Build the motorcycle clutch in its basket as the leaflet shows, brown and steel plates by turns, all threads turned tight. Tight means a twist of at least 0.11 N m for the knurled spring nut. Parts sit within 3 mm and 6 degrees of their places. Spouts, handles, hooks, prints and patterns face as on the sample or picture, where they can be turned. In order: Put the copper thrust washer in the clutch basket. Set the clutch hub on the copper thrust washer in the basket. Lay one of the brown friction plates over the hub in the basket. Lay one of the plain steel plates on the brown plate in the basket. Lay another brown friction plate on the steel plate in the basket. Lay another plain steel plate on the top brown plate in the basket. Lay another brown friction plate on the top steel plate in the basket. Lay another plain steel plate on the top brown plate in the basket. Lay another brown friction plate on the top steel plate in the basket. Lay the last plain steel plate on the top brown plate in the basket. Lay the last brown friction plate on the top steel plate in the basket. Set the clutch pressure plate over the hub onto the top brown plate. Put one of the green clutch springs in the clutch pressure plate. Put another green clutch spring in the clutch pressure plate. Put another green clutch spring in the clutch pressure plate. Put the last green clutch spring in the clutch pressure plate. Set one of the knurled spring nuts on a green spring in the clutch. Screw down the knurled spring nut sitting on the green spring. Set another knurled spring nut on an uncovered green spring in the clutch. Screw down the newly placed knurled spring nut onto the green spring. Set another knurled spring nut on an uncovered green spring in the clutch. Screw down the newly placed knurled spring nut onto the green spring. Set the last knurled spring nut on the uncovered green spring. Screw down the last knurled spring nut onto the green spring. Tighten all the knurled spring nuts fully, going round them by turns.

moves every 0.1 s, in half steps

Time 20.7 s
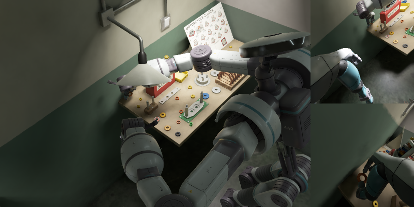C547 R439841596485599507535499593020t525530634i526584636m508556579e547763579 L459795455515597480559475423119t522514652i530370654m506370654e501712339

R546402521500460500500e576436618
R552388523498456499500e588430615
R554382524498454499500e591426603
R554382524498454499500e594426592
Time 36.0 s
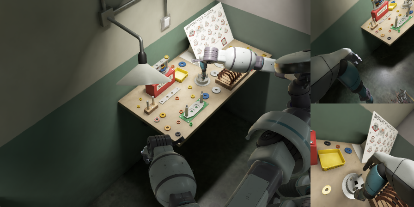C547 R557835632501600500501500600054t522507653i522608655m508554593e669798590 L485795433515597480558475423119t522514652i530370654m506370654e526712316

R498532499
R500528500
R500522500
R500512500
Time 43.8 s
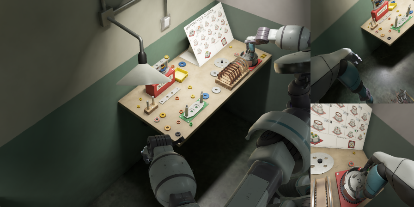C547 R640835675501600500496500600050t521510654i521605655m508555582e735757586 L485795433515597480558475423119t522514652i530370654m506370654e526713316

Rt501500500i500501500m500500507
Rm500500507
Rm500499506
Rm500499505
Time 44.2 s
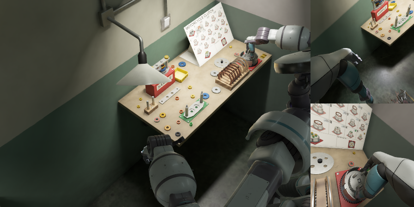C547 R640835675501600500496500600049t522510654i521605655m508555590e735757586 L485795433515597480558475423119t522514652i530370654m506370654e526713316

hold
Rm500500502
R500486500t499496500i500505500
R500458500t499493500i500508500
R489434489502496494500t500489500i501511500
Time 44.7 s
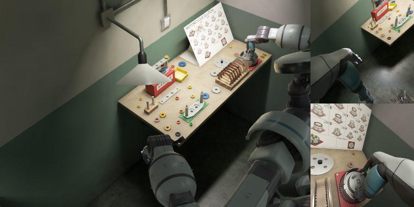C547 R640831675501600500496500600054t521507654i521609655m508554593e736755586 L485795433515597480558475423119t522514652i530370654m506370654e526713316

R471426469505486481500t500489500i500511500
R449436446511476470500t500488500i500511500
R429454428512472464500t500489499i500510499
R417472417511470460500t500490498i500509498e440560523
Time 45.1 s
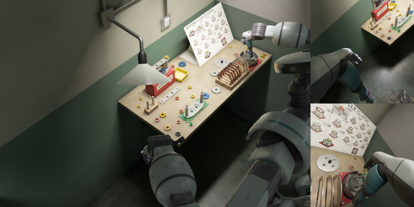C547 R631818665519598509481495598077t521492653i521624654m508554593e732758588 L485795433515597480558475423119t522514652i530370654m506370654e526713316

R411486409512468456500e425568525
R409496404512468456500e412570525
R407502401512470456500e404570523
R407506401514470458500
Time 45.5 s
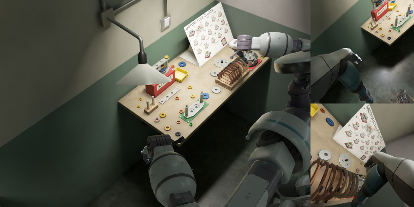C547 R613815645544586525457496590085t521486652i521629653m508554593e715772593 L485795433515597479558475423119t522514652i530370654m506370654e526713317

R407508401514468458500
R410518400512468458500
R413526403512470458500e388550508
R421542411511472461500e396544502
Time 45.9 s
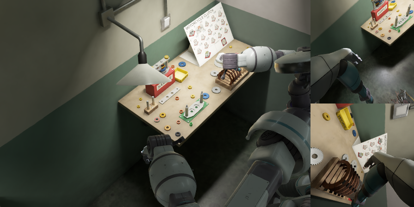C547 R595818625560566545437504578086t521486652i521629653m508554593e692784595 L485795433515597479558475423119t522514652i530370654m506370654e526713317

R432560425510476465500e412542494
R450564442508480473500e434538490
R467552462505486483500e457528490
R483532479502494492500e477516494
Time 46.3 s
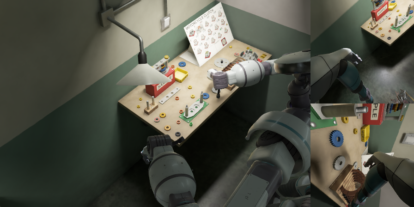C547 R583829613564550558428513568086t521486652i521629653m508554593e677792593 L485795433515597480558475423119t522514652i530370654m506370654e526713317

R494512492501498498500
hold
hold
hold
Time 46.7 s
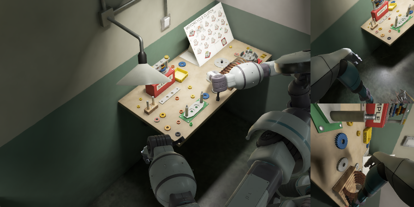C547 R582831612564549559427514567086t521486652i521629653m508554593e676793593 L485795433515597480558475423119t522514652i530370654m506370654e526713316

hold
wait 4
R507508510
R515514519502500501500
R521518522
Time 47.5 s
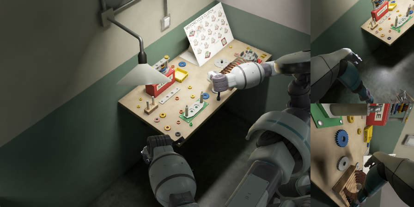C547 R584833614564549559427513567086t521486652i521629653m508554593e678793593 L485795433515597480558475423119t522514652i530370654m506370654e526713316

R521516521
R518514518
R515510513
R510506509
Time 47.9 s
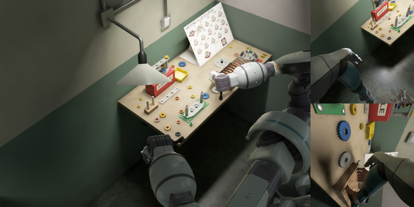C547 R588835618564549559427513567086t521486652i521629653m508554593e682792593 L485795433515597480558475423119t522514652i530370654m506370654e526712316

R503502503
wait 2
Rt500502501i500498501
Rt500505501i500495501
Ri500496501
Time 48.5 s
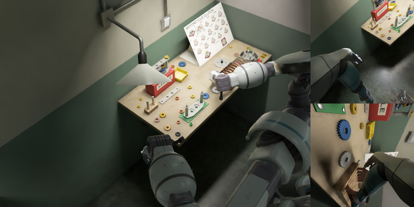C547 R588835618564549559427513567083t521487652i521627654m508554593e683792593 L485795433515597480558475423119t522514652i530370654m506370654e526713316

Rt500506501i500497501
Rt500506501i500495501
Rt500500501i500494501
Rt501502501m500500499
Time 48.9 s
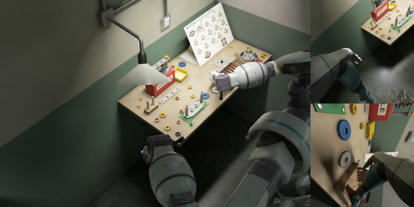C547 R588835618564549559427513567078t521491652i521623654m508554593e683792593 L485795433515597480558475423119t522514652i530370654m506370654e526713316

Rt501504502m500500496
Rt500506502i500496501
Rm500500496
Rm500500496
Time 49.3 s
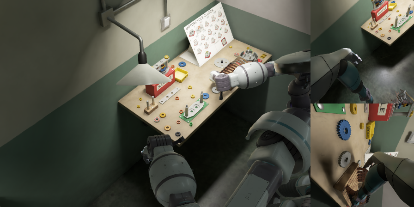C547 R588835618564549559427513567077t521491653i521623654m508555589e683792593 L485795433515597480558475423119t522514652i530370654m506370654e526713316

hold
Rm500500497
R500498500
R500484500
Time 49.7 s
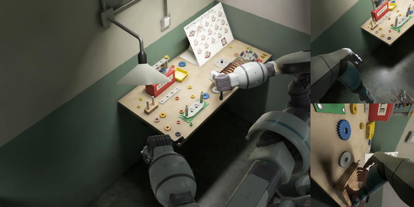C547 R588835618564549559427513567077t521491653i521623654m508555585e683792593 L485795433515597480558475423119t522514652i530370654m506370654e526713316

R500466500
R500452500
R500442500498502501500e499476512
R499422502490506512500e506468516
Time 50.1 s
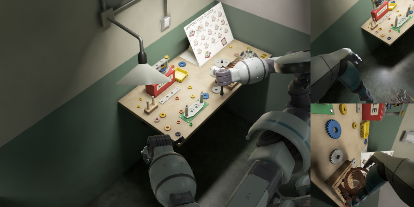C547 R588824618563551558427513568077t521491653i521623654m508555585e683788595 L485795433515597480558475423119t522514652i530370654m506370654e526712316

R503406505483510524500
R515410514476514535500
R527424528472516542500
R543448545469516543500
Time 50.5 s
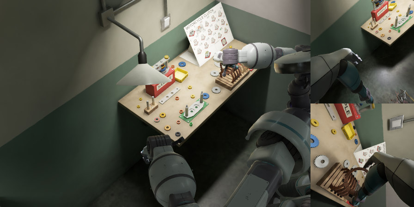C547 R591807621551576540432507573077t521491653i521623654m508555585e691782597 L485795433515597480558475423119t522514652i530370654m506370654e526712316

R554468559469518545500e608452491
R562482567469518545500e621440484
R567488571469516545500
R571494574469516545500
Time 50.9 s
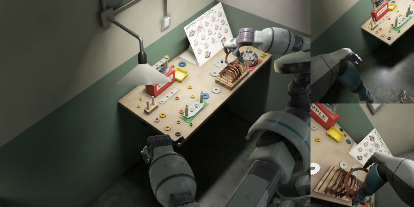C547 R604804634526595515440504580077t521491653i521623654m508555585e715770593 L485795433515597480558475423119t522514652i530370654m506370654e526712316

R574498577471518546500
R575504579471518546500
R575510579471516544500
R577520582471514544500
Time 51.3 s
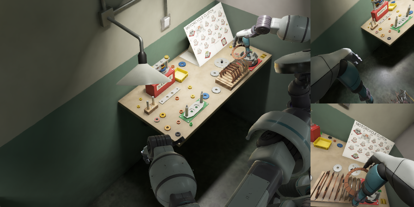C547 R618806649496600491449505586077t521491653i521623654m508555585e738748586 L485795433515597480558475423119t522514652i530370654m506370654e526712316

R578534584472516542500
R580552587477514537500
R580570585481512530500
R577580580485512525500
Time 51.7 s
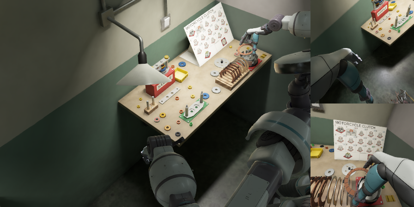C547 R633817666470592476455509589077t521491653i521623654m508555585e744733582 L485795433515597480558475423119t522514652i530370654m506370654e526712316

R569582571488510520500
R551566554492506512500
R534546534496504507500
R517522515499504504500t499504501i501495502m500500499
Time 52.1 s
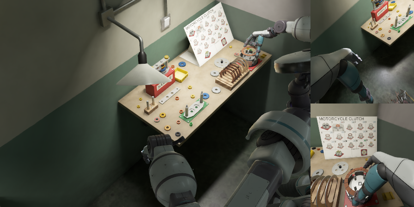C547 R642829677460587472458510590077t521491653i521623654m508555585e742742583 L485795433515597480558475423119t522514652i530370654m506370654e526713316

hold
hold
hold
hold
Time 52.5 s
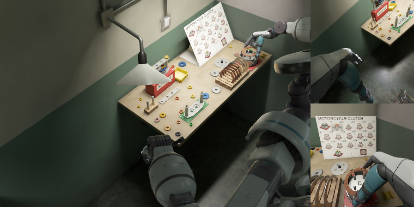C547 R642829676460587473459509591077t520491653i522623655m508555584e742743583 L485795433515597480558475423119t522514652i530370654m506370654e526713316

hold
hold
hold
hold
R501514502498502506500
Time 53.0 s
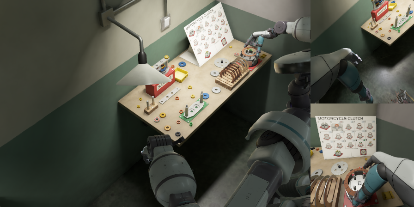C547 R642829676459587473459509591077t520491653i522623655m508555584e742743583 L485795433515597480558475423119t522514652i530370654m506370654e526713316

R503526505495504509500
R503532505496504507500
R499526502t501504501
R500522500
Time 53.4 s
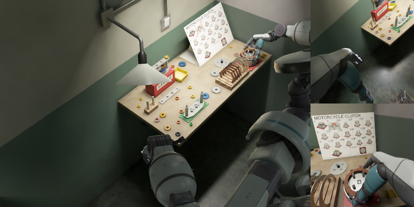C547 R642835677455585472460510591077t521491653i522622655m508555584e742747583 L485795433515597480558475423119t522514652i530370654m506370654e526713316

R500516500
hold
hold
hold
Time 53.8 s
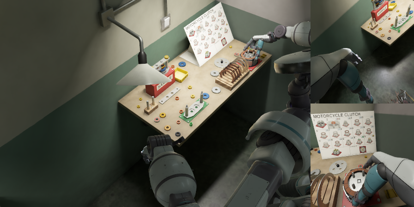C547 R642837677455585472460509591077t521491653i522622655m508555584e741749583 L485795433515597480558475423119t522514652i530370654m506370654e526713316

Rt501502500i500498500
Rt499500500i500499500
R500500500t500499500i500501500
Ri500501500
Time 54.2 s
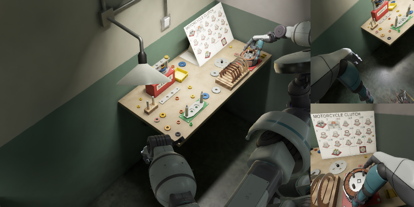C547 R642837677455585472460509591080t521489653i522623655m508555584e741749583 L485795433515597480558475423119t522514652i530370654m506370654e526713316

Rt500499500i500501500
Ri500501500
Rt500497499i500505498m500500503
Rm500500506
